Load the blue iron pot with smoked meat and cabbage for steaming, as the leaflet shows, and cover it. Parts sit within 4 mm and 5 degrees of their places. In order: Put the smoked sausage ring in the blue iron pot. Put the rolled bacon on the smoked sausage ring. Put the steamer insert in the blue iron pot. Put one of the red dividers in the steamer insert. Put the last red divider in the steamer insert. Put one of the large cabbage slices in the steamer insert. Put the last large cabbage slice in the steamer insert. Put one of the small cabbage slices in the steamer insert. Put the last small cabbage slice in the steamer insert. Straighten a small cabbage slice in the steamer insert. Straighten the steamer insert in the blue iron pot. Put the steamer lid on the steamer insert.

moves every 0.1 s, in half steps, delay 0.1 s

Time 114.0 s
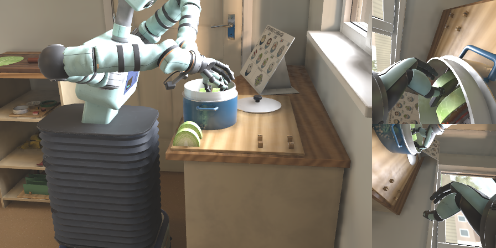C522 R526582531576565489536474589030t513518605i518561605m503562606e414556502 L522611608508591540401502515031t512483604i518439605m504439605e500531658

L497454503
L499462502
L499478502
hold
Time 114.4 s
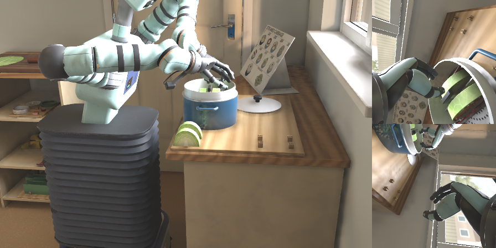C522 R526582531576564489536474589030t513518605i518561605m503562606e414556502 L522602608508591540401502516031t512483604i518439605m504439605e497527661

hold
B499499500
B494492500
B486481499
B478469499
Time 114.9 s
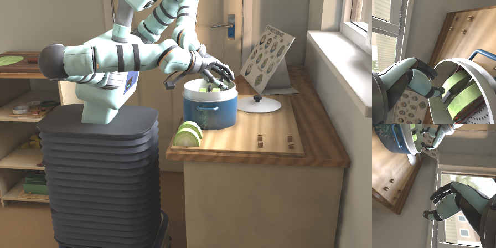C522 R526582530575565488536474590030t513518605i518561605m503562606e413557501 L522602608508592540401501515031t512483604i518439605m504439605e495526660

B472462499
B471462499
B476468498
B485479499
